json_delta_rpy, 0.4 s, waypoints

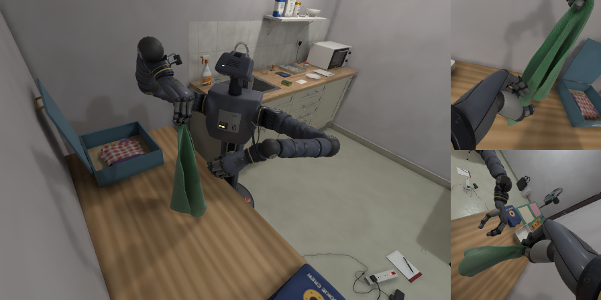R 564 -57 1327, 19 4 -98, 21 98 8, 0, tips 14 43 124, 22 52 126, 2 50 125, -13 47 121, -27 49 110. L 511 42 1136, -31 -76 -57, -93 37 0, 25, tips 15 -27 125, 21 -67 125, 4 -67 125, -13 -68 121, -28 -70 109. Base. Camera 1109 212 1690, -77 -17 -62, -28 96 9

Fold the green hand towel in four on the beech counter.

{"right": {"position": {"x": 33.0, "y": -6.1, "z": 0.0}, "rotation": {"roll": 0.8, "pitch": -3.7, "yaw": -2.4}, "thumb": {"thumb_x": 7.4, "thumb_y": 41.4, "thumb_z": -26.3}, "index": {"index_x": -3.6, "index_y": -26.9, "index_z": -14.3}, "middle": {"middle_x": 2.4, "middle_y": -11.3, "middle_z": -6.9}, "ring": {"ring_x": 0.0, "ring_y": 0.8, "ring_z": 0.0}, "little": {"little_x": 0.0, "little_y": 0.7, "little_z": 0.0}}, "left": {"position": {"x": 10.2, "y": 18.6, "z": -5.0}, "rotation": {"roll": 0.1, "pitch": 0.0, "yaw": -0.7}, "grip": 0.27, "thumb": {"thumb_x": 0.1, "thumb_y": 0.3, "thumb_z": 0.1}, "index": {"index_x": 0.0, "index_y": -0.1, "index_z": 0.0}, "middle": {"middle_x": 0.0, "middle_y": 0.1, "middle_z": 0.0}, "ring": {"ring_x": 0.0, "ring_y": 0.1, "ring_z": 0.0}, "little": {"little_x": 0.1, "little_y": -0.5, "little_z": 0.0}}}
